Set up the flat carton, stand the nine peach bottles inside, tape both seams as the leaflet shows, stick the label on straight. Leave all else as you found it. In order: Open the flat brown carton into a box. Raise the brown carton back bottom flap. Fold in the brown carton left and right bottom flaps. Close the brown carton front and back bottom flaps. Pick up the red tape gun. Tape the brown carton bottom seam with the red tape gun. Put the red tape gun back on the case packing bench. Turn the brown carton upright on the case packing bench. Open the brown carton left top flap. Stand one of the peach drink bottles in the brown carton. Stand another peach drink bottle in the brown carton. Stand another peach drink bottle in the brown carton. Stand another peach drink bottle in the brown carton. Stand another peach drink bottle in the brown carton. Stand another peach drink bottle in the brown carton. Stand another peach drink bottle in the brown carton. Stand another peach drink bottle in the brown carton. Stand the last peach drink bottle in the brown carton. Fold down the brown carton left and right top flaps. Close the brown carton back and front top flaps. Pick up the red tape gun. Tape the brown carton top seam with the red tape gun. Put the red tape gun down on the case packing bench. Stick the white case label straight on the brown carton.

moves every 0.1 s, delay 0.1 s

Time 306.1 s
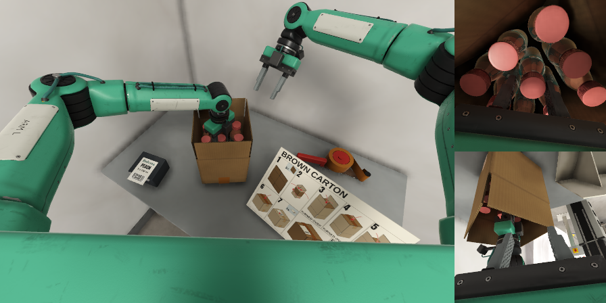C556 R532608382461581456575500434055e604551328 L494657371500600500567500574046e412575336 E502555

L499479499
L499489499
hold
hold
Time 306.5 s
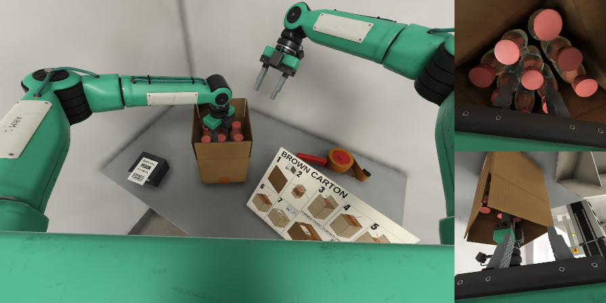C556 R532608382461581456575500434055e604551328 L494650371500600500567500574046e411572336 E502555

R500499499500500499540 L499477499500500500460
R500499498500500499540 L499455499500500500460e497476502
R499498498501500500540 L499446498500500500465
R500498498501500500524 L500447498
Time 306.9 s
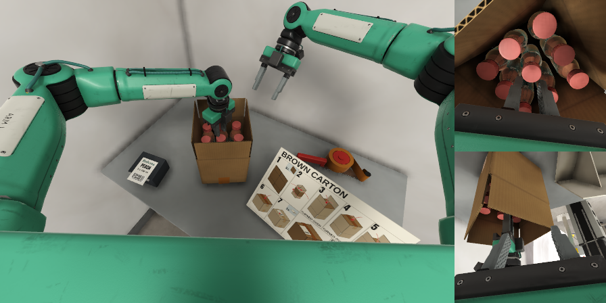C556 R532608381461581455575499434065e604551327 L494644371500600500567500574025e410566336 E502555

L500447499
L499449499e500475500
R499500499 L499454499e502474500
R499498499501498501500 L499461499500503500500e500481499
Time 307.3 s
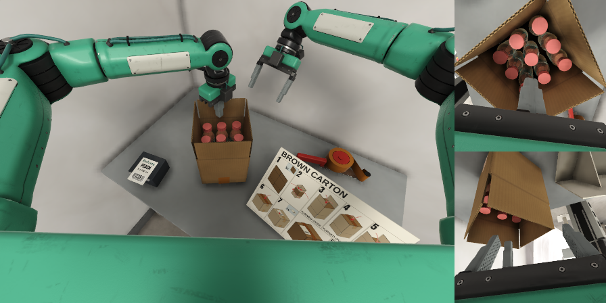C556 R532608382461581456575500434100e604551328 L494618371500600500567500574000e408555336 E502555

R500488499507489504500 L497478501500514499500
R501477499514480506500 L494495503501524499500
R500474499517475506500 L492502505501529499500
R497474497517474506500 L492503505501531498500
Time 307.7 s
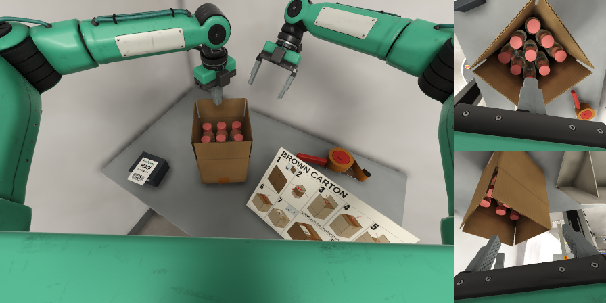C556 R532603382464584459584511448100e605549327 L493608372501600500580499560000e407550335 E502555

R493478493516474505500 L492503505501531498500e494504498
R488483489515473505500 L492502505502530498500
R484490485515472504500 L492502504502530499500
R482496483514473504500e496494501 L492503504502531499500
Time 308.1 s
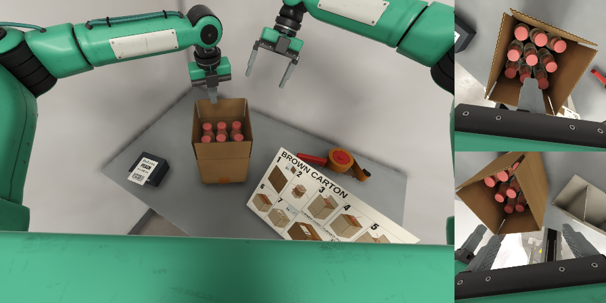C556 R530594379471590467596527490100e606545326 L490609375504600500598496517000e404552334 E502555

R481498482513472503500 L493502505502531498500
R481499482513472502500 L493502505502530498500
R481501483512472502500 L492503505503530498500e495502498
R482503483512471501500 L492503505503530499500e497503499
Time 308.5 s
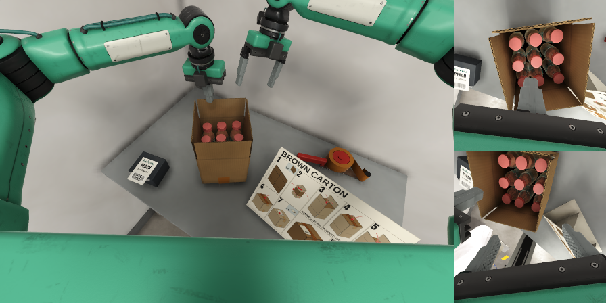C556 R522593372480595476588528537100e605542326 L487611378507600500595493470000e401555333 E502555

R483508484511471501500 L493501505503530499500e497506499
R485513486510471500500 L493502505503530498500e495506498
R490519490510471499500 L493503505504531498500e495505498
R494522494510471498500 L493503504504531499500e496504499
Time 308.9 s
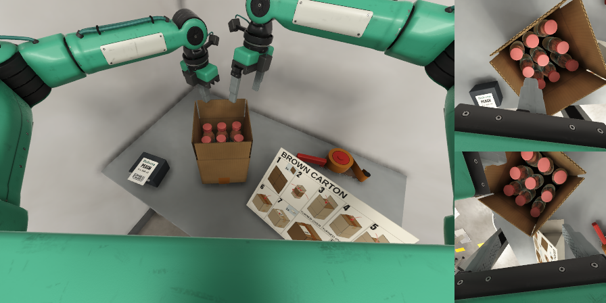C556 R514597366487598485562520576100e602543328 L483613380510600500571493430000e398557332 E502555

R498524497509470497500 L493502504504530499500
R501525499508470497500 L493502505504530498500
R502527500507470497500 L493502505504530498500
R501524500507472496500e494507503 L494501504505528499500
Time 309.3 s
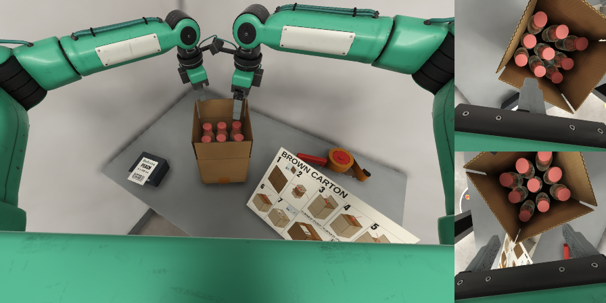C556 R513608365496600494522507597100e600547329 L480614383513599500532496405000e396558331 E502555

R501514499505483497500 L496501502503517500500
L499500499501506500500
hold
L501499499
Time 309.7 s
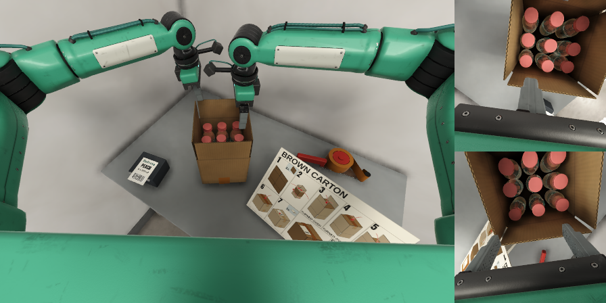C556 R513615365500600500495500600100e599549330 L478615384514599500505500400000e395560330 E502555

hold
R500500499
hold
hold
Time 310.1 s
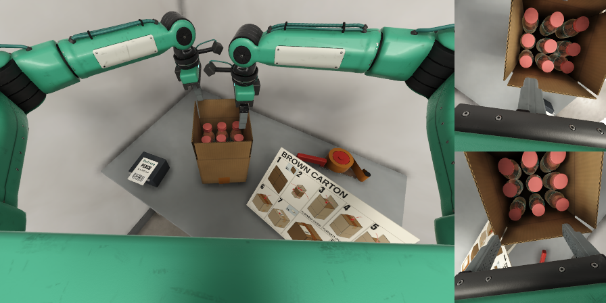C556 R513615365500600500495500600100e599549330 L478615385514599501505500400000e395560330 E502555

R501500499
hold
hold
hold
R501518498 L500518499
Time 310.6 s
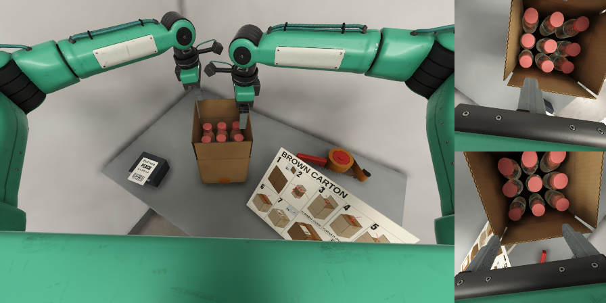C556 R513615365500600500495500600100e599549330 L478615384514599501505500400000e395560330 E502555

R504536498 L498536499e500517499
R510537500 L492538499e498517498
R517528501 L484528499e491513494
R527517500500499500500 L474517497e482508489
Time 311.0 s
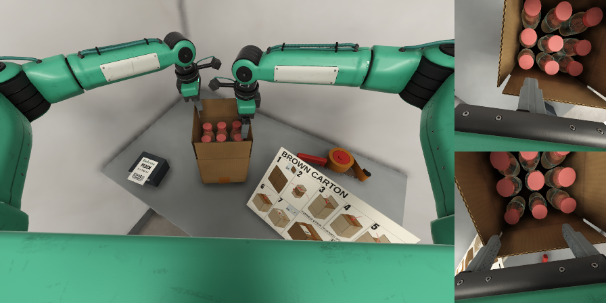C556 R516628365500600500495500600100e600555330 L476628384514599500505500400000e394565329 E502555

R532507499 L468507496
R519492499 L481492497
R502479499 L497479499
R494473499e495484502 L506473500
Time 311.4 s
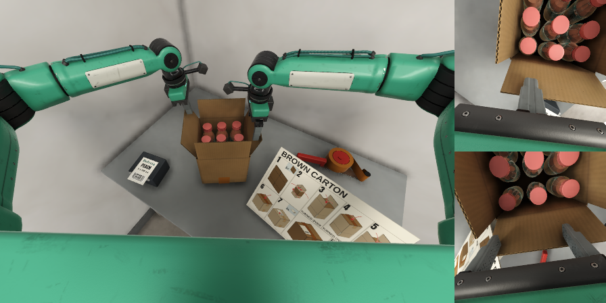C556 R525629366500600500495500600100e608557327 L467629384514599501505500400000e386566326 E502555

R491474498 L510473503
R484481488 L520480517
R477487478 L531488533
R474491475 L537492540e554496525
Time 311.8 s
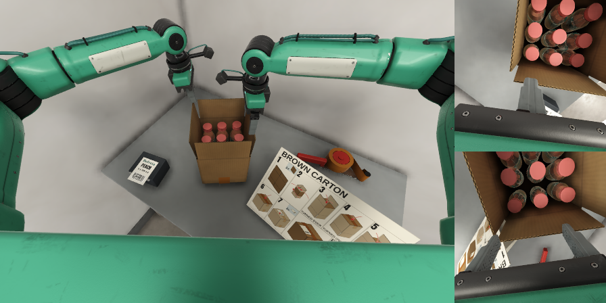C556 R520620363500600500495500600100e606551328 L473619390514599501505500400000e392562329 E502555

R476494477 L534496539e555497522
R485503485 L521516524e536507512
R495513493 L507537506
R498520497 L500540499
